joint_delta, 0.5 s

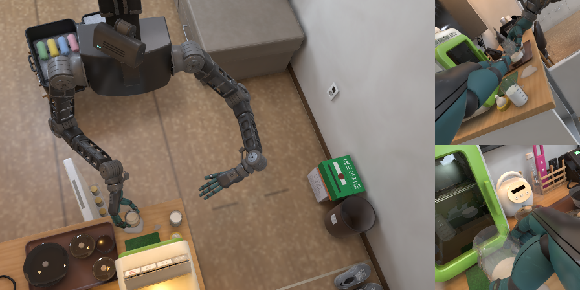R joints 2 16 -28 115 163 57 -81, 559 -99 721, 54 56 -63, 73 -68 3, 51, tips 17 13 124, 21 79 125, 4 80 126, -13 74 121. L joints 13 43 -5 95 95 -78 -67, 505 283 736, 11 -32 -94, -26 90 -34, 31, tips 57 -103 75, 27 -144 97, 4 -153 102, -17 -144 98. Torso joints 390. Base. Camera 944 -30 2274, -37 21 -90, 25 96 13

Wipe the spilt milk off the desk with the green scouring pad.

R383483534589363558589485t502544486i500473494m500485496r500496499 L488495496526477528536499t498499499i500500500m500500500r500499499 B500500500
